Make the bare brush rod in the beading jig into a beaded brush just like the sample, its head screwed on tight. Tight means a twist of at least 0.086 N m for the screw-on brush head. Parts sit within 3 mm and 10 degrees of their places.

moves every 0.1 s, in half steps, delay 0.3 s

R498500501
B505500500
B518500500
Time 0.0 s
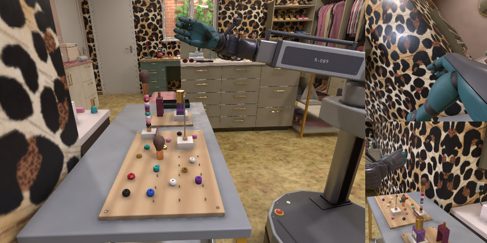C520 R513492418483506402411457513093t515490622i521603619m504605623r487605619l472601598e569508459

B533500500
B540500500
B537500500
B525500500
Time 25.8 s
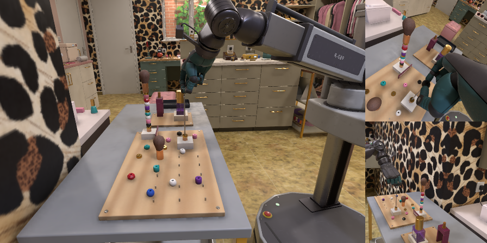C520 R502537407476596488477507597000t518534604i519561605m507533571r492528565l483531556e547494395

hold
hold
hold
R498516501
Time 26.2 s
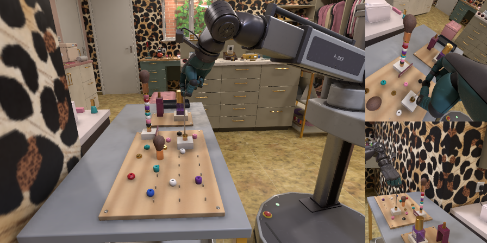C520 R503538407476596488477507597000t518534604i519561605m507533571r492528565l483531556e547495395

R498534501
R498554501
R498566501
R499574502
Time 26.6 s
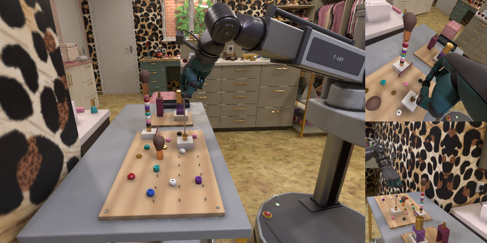C520 R503542407476596488477507597000t518534604i519561605m507533571r492528565l483531556e547498395

R499574502t500503498i501494496m500500499
R498572501
R498568501t500502499i501495497
R498554501t500501500i501499500r500500499
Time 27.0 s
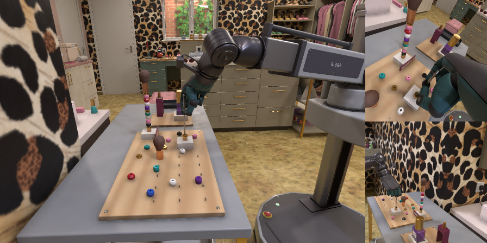C520 R502556407476596488477507597000t518534604i519561605m507533571r492528565l483531556e547510395

R499538502t500500499i500501501m500500501r500501500l500500499
R501520502t500499499r499500500l500500499
Rt500499500i500501500r500500499l500500501
Rt500498500i500501500r500499500l500500501
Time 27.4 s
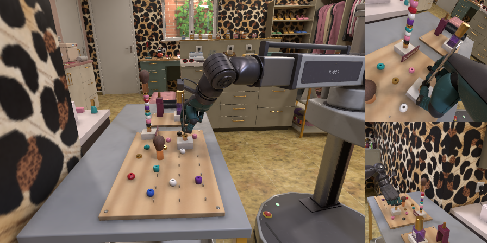C520 R502568407476596488477507597000t518534604i519562605m507533570r492529565l483531556e547520395

Rt500497500i500503500
Rt500494500i499506500m500501505r500500503l500500502
Rt500496500i499505500m499502510r500501506l500500508
R498500501t499498500i499502500m499502511r500501506l500500507
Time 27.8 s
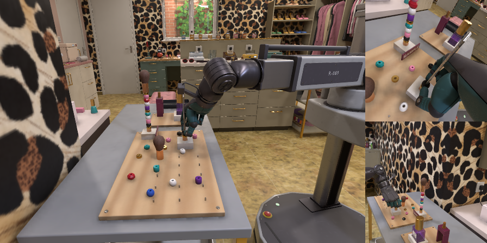C520 R503569407476596488477507597002t518531604i519564605m507533571r492528566l483531556e547520396

Rm499502509r500500505l499501509
Rm500501503r500501503
R501498504m500501503r500501503l500501505
R518494511500502500500m500501503r499501502
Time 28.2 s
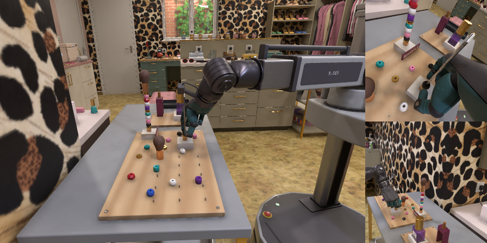C520 R503569407476596488477507597009t518528604i518568605m506535582r492529572l483531564e547520395

R538490522500504500500r499501502l500501502
R553494538502508499500r499501502l500501502
R556504554504512499500l500501502
R544514558504512501500
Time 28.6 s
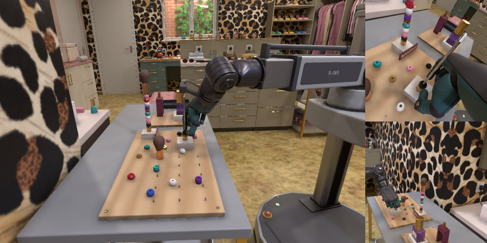C520 R506568409476596488478507597010t517527604i518568605m506536586r491530576l482531569e551519397

R530520552504508499500
R510526535502504499500
R495528518502502499500
R492518507
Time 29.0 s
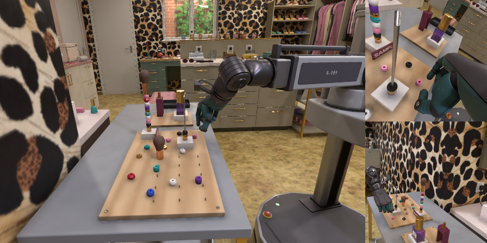C520 R516570419475596492485504599010t517527604i518568605m506536586r491531578l481532570e560522405

hold
hold
R487512500
R477524499t500502500i500498500
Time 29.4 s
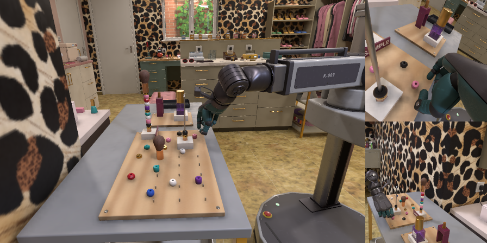C520 R516573422475597493486504599010t517527604i518568605m506536586r491531578l481532570e559525406

R474530497t500505500i501495499
R480528497i501495499
R489518499i501495499
R496508501i500495499
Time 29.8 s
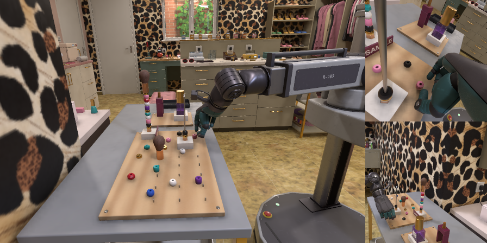C520 R513577421475597493486504599007t517529604i518566605m506536586r491531578l481532570e556528405

Rt500501500i500495499
Rt500501500i500498500
R498502501t500501499i500498499r500500499l501500500
Rt501504497i501496497m500499496r501499496l501499497
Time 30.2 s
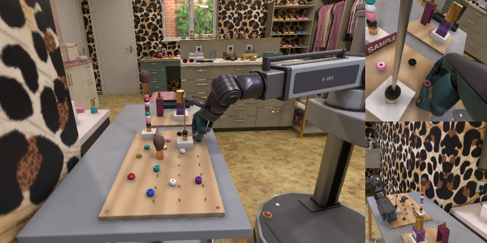C520 R511580421475597493486504599001t517532604i519560604m506536586r491531578l481532570e555530405

Rt501506496i502494496m500498496l502499496
Ri501494497m500498496r500499496
R498498501t500506498i501493497m500498496r500499496l502500496
R498488501t499505498m500499496r500499496l502500496
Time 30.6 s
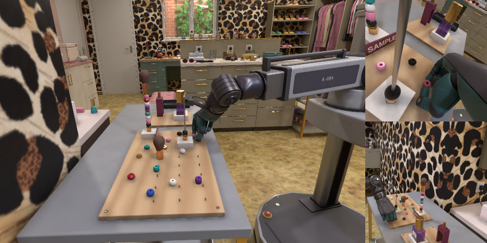C520 R511580421475597493486504599000t518534603i519559604m506535583r492530575l482531567e555530405

R499478498m500499496r500499496l501500496
R498460494m501499496r500499496l501499496
R499446490500498500500t500504497i501494497m501499496r500499496l500499496
R497426484500494500500m500499496r500499496l500500497
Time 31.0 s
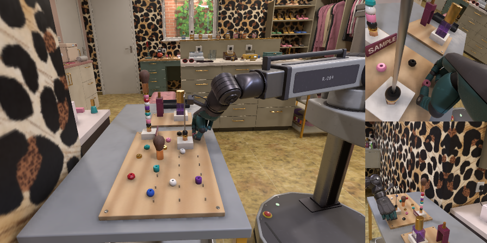C520 R511578421475597493486504599000t518535604i519559604m506533579r492529571l484531562e555528405

R496414478500490500500m500499496r500499496
R495406475500490500500m500500496l500501498
R494406473500490500500
R489406470m500501498r500501498
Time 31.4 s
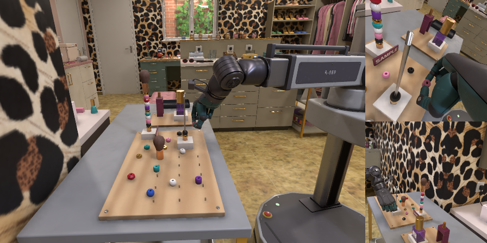C520 R511561417475597492481504598000t518535604i519560604m507532573r492528566l483531558e555516403

R485410469
R481422472
R481438479m500500499r500501498
R483462486
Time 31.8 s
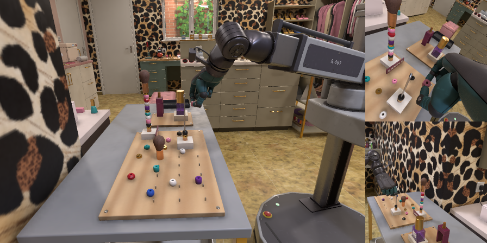C520 R509543411475597491478504597000t518535604i519560604m507533570r492528565l483531556e554500398

R487482491
R493496496
hold
hold
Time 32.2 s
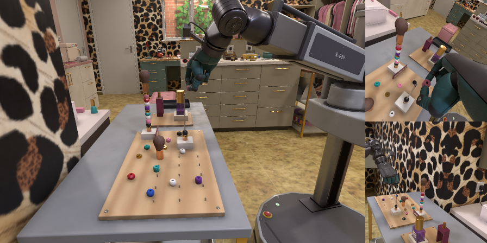C520 R506534408476597491478504598000t518535604i519560604m507533570r492529564l483531556e550492395

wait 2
R496502499
R491502498
R489502497
R487500498
R489502497
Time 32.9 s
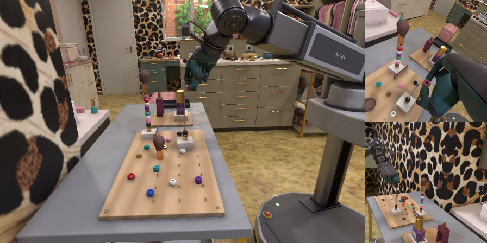C520 R506534407475597491478504597000t518535604i519560604m507533570r492529564l483531556e549492394

R489504499
R491506498
R494508500
R498510501
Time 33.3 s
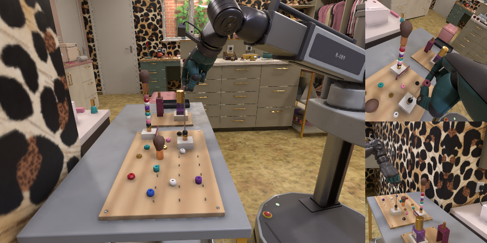C520 R503535407475597491478504597000t518535604i519560604m507533570r492529564l483531556e547493394

R499512502
R498512501
R498512501
R498508501
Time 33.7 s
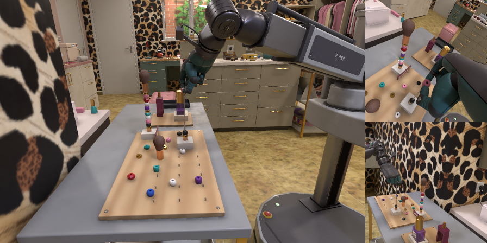C520 R503537407475597491478503597000t518535604i519560604m507533570r492529564l483531556e547494394

R499504502
hold
hold
hold
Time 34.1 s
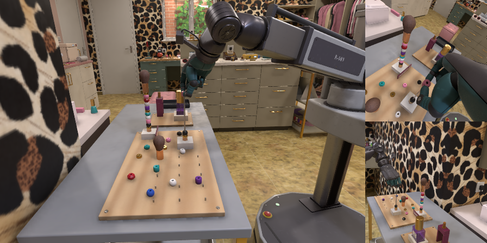C520 R503539407475596491478504597000t518535604i519560604m507533570r492529564l483531556e547496394

R498520501
R498542501
R498564501
R498578501
R499584502
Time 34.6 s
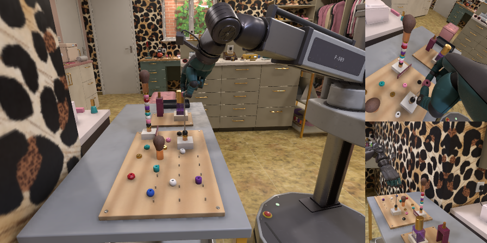C520 R503541407475597491478504597000t518535604i519560604m507533570r492529564l483531556e547499394

R499580502t499503499i501495498
R498564501t499501499i500498499
R498546501t500499500i500501500r500500499
R500524500r500500499
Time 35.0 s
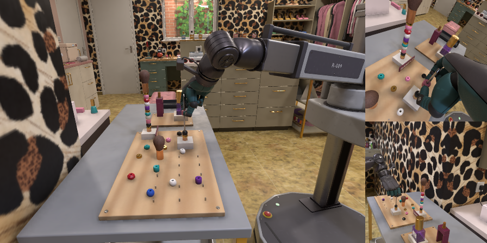C520 R503557407475596491478503597000t518535604i519560604m507533570r492529564l483531556e547513394

R501508502t500499500r499500500
Rt500499500i500501500r499500500
Rt500496500i499503500r500501500
Rt499492499i499507500m500500505r500500503l500500502
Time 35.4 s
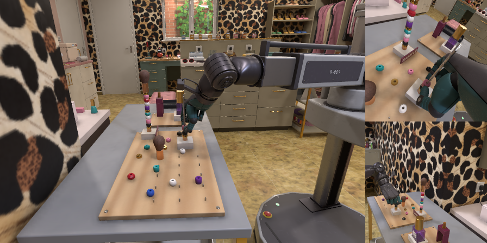C520 R503566406475596491478503597000t518534604i519562605m507533570r493529564l483531556e547518394

Rt500495499m499501510r500501506l500500508
Rt500498500i500503500m499502511l500500510
R500500500m499503510l500501509
R515494500500502500500m500503507r499501503
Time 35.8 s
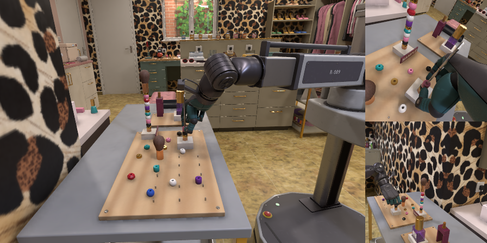C520 R503566407475597491478504597007t517528604i518567605m507532572r492529566l483531557e547518394

R530488497500506500500m500501503r499501503l500501505
R539490484500510500500m500501503r499501503
R536500466499512498500r500501503
R531514443499512498500r500500502l501501502
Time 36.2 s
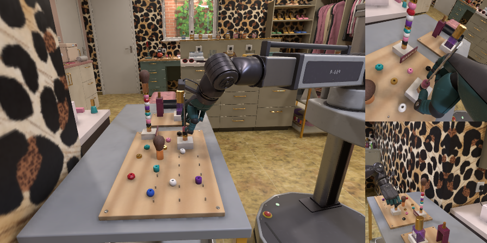C520 R505565406475596491479503598010t518527604i518568605m506536584r492531573l482532567e550517393

R525524424499508498500
R515530416r500500501
R504532422
R494532443
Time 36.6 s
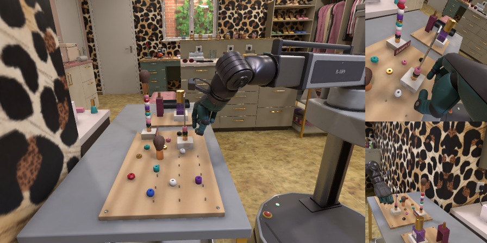C520 R512566397475596493487504599010t518527604i518568605m506536587r492532577l482532570e554519383

R489530470
R490518488
R495506497
hold
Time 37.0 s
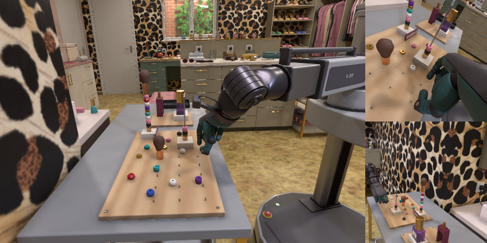C520 R513572383475597494488503599010t518527604i518568605m506536587r492532578l482532570e553524372

hold
R494486508505492494500
R487474512509484489500
R482474518512478486500
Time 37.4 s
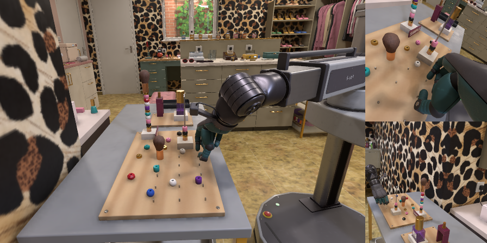C520 R512574382475597493488504599010t518527604i518568605m506536587r492532578l482532570e552525372

R479480519512476484500
R477488521514476483500
R475496520514476483500
R474502518514474483500
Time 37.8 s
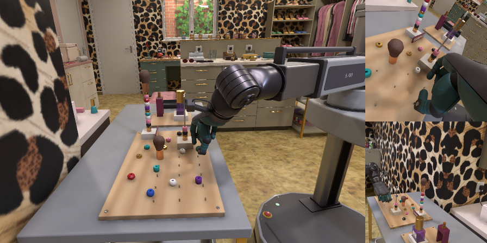C520 R509569385485599498474498596010t518527604i518568605m506536587r492532578l482532570e549521373

R474506518514474483500
R474510518514474483500
R474514518512476484500
R473518514512478486500
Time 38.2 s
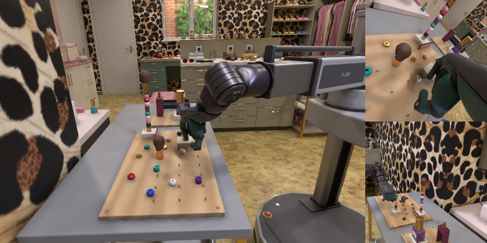C520 R505569389498600506456493590010t518527604i518568605m506536587r492532578l482532570e543521375

R472518512511482488500
R481512508506488492500
hold
hold
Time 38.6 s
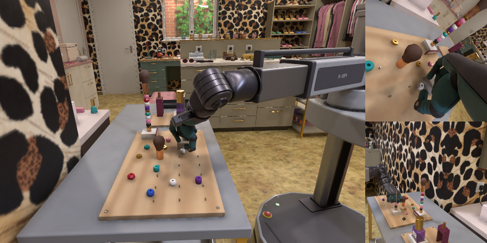C520 R499573393508598516440492580010t518527604i518568605m506536587r492532578l482532570e538524376

hold
R498508501
R500518500
R500524500
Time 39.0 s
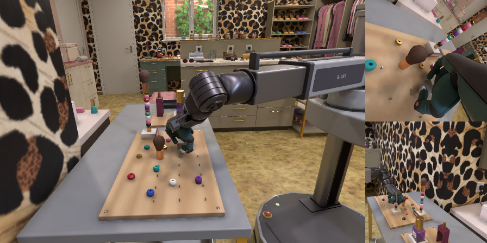C520 R499573393508598516440492579010t518527604i518568605m506536587r492532578l482532570e537525376

R502522499
R508516498
R513510496
R517504495
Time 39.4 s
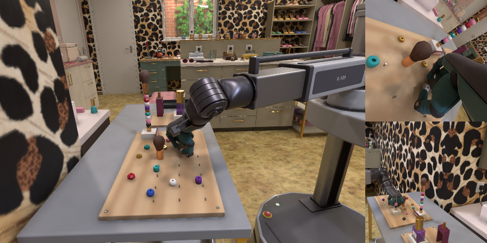C520 R499577393508598516440492579010t518527604i518568605m506536587r492532578l482532570e537528376

R522500496
R522500496500500500500
R522500496
R521500494
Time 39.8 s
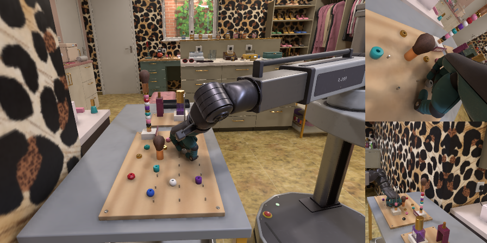C520 R503578392508598516440492579010t518527604i518568605m506536587r492532578l482532570e541529375

R519498494500502500500
R512488492497510505500
R505478490493520511500
R502476487490526515500
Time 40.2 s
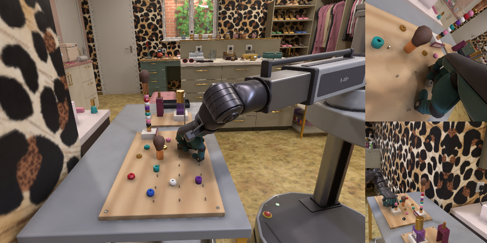C520 R508578390507598516440491580010t518527604i518568605m506536587r492532578l482532570e545529374

R504480484490530515500
R505484482490530515500
R507488481490530515500
R510490485491530517500
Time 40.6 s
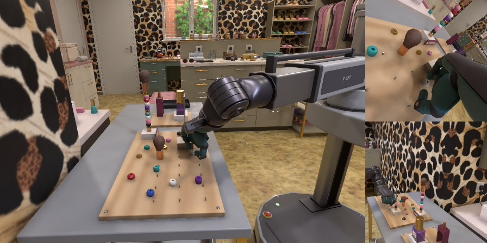C520 R509574387500600510456491589010t518527604i518568605m506536587r492532578l482532570e546526372

R513490488489532518500
R515490494490530515500
R515490500489528514500
R515494508490528515500
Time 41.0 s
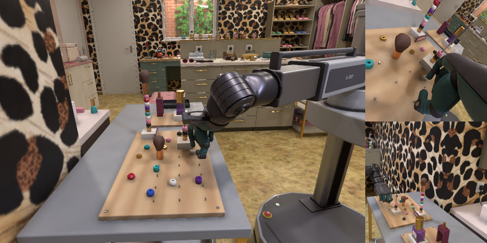C520 R511571383488599504478493597010t518527604i518568605m506536587r492532578l482532570e547524368

R515498516490530515500
R513500521490530515500
R509502524490530515500
R503506524490532515500
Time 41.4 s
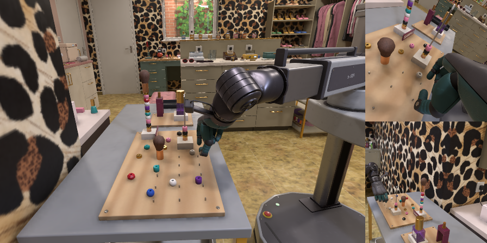C520 R514570384477597501499499600010t518527604i518568605m506536587r492532578l482532570e550522369

R497512524490532515500
R487518520490528515500
R483522513492526515500
R488516508495516510500
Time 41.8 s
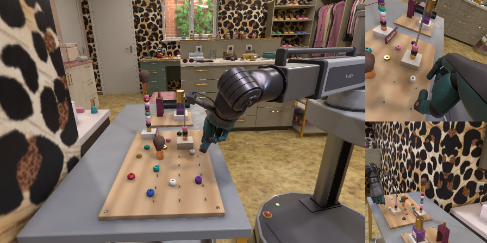C520 R514571389466594500521507597010t518527604i518568605m506536587r492532578l482532570e550523373

R495506504
R499500502
hold
R497502503
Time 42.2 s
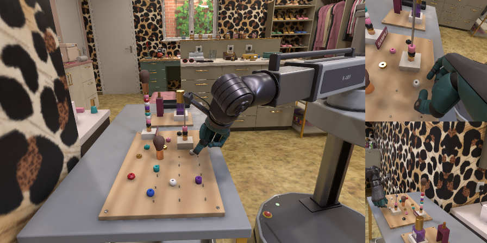C520 R512574390459591501532513594010t518527604i518568605m506536587r492532578l482532570e548526375

R486510508
R477518513t500502500i500499500
R474524512t500505500i500495500
R478522509
R487516506i500495500
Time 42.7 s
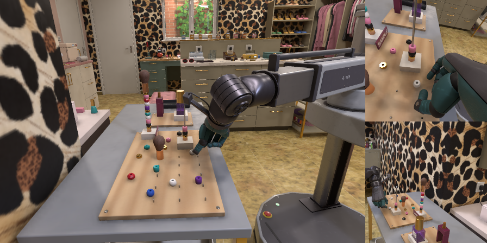C520 R511576391459591501532513594010t518527604i518568605m506536587r492532578l482532570e546527376

R495508504t500502500i501495499
R499504502i501495499
R498504501t500498499i500499499
R498504501t500501498i500498498m500500498r500499498l501500499
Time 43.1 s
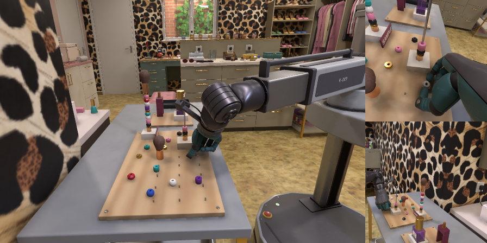C520 R507579393459591501532513594003t518532604i518563605m506536587r492532578l482532570e544530377

Rt500505497i500495497m500498496r500499496l501499496
Rt500507498i501495498m500498496l502499496
Rt500506498i501494498m500498496r500499496l502499496
R499500502m500498496r500499496l502500496
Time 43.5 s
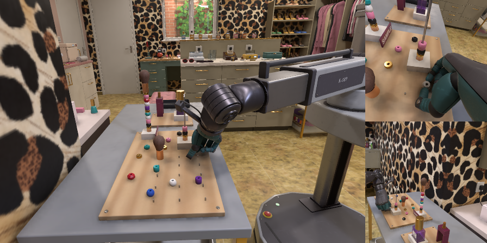C520 R507580393459591501532513594002t518532603i519560603m506536585r492531577l482532570e544530377

R499490502500498500500m500499496r500499496l501499496
R502476506500494500500t500504498m500499496r500499496l501499496
R507456510500488500500t500503498i501495497m500499496r500499496l501499496
R511438517498482501500t500500499i501496499m500499496r500499496
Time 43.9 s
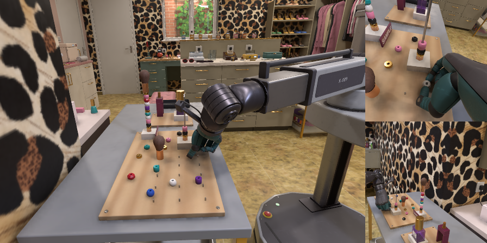C520 R507580393459591501532513594000t518534604i519560604m506533580r492530572l483531564e544530377

R516424525498474501500i500497499m500500497l500501500
R519418530498466499500m500501499r499501498l500501502
R516418533498462499500t500501499i500496498m500501501
R506418534498462501500t500502499
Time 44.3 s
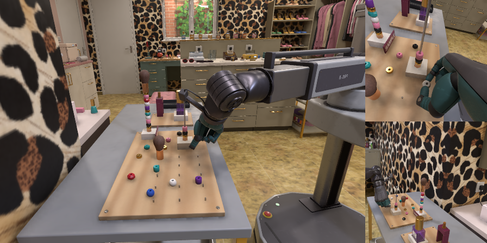C520 R509569395459591496522514597000t518534604i519561605m506532575r492529568l484530559e550520382

R493418533499464502500i501495497m500500499r500500497l501500500
R482416530498464501500t500503498m500500497r500500496l501500499
R473420529500468500500i501494497m500500496l501500498
R470428526500474500500t500503498r500500496
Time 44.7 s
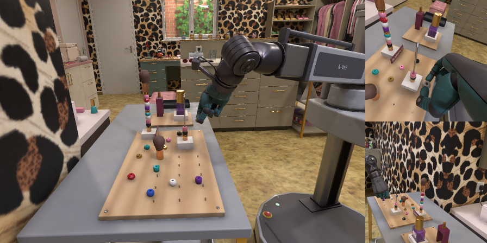C520 R512552401462591484496516599000t518534604i518561605m507533575r492530568l483531560e558505393

R474452518499484502500m500499498
R479476513499492502500t500502498i501495498
R487492506500496500500i501496498
Rt500500499i500497499m500500502r500500499l501500502
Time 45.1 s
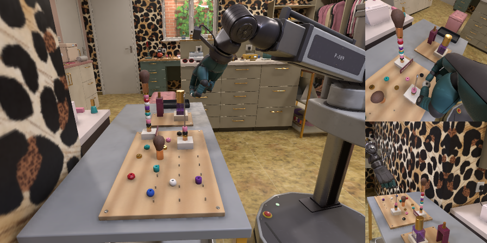C520 R507536406466591476475516595000t518534604i519560604m507533571r492529565l483531558e556493401

Rm500501504r499500502l500500504
Rm500501505r499500503l500501505
Rm500501505
hold
